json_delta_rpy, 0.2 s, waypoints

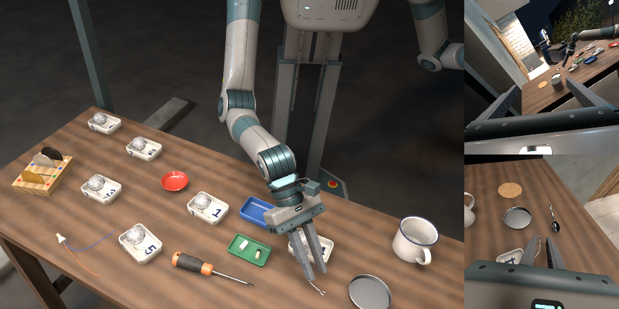R 771 -59 56, 54 38 -75, 57 -82 0, 24. L 415 419 284, 80 -57 -19, -59 -73 -34, 128. Base. Camera 1244 -219 817, -75 -4 -67, -6 100 0

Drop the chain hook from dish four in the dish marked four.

{"right": {"position": {"x": 7.4, "y": 9.4, "z": -15.2}, "rotation": {"roll": 0.0, "pitch": -0.3, "yaw": -0.2}}, "left": {"position": {"x": -0.3, "y": -0.6, "z": 0.3}, "rotation": {"roll": 0.0, "pitch": -0.1, "yaw": 0.0}}, "base": {"forward": -0.1, "left": 0.8, "turn_left": 0.0}}
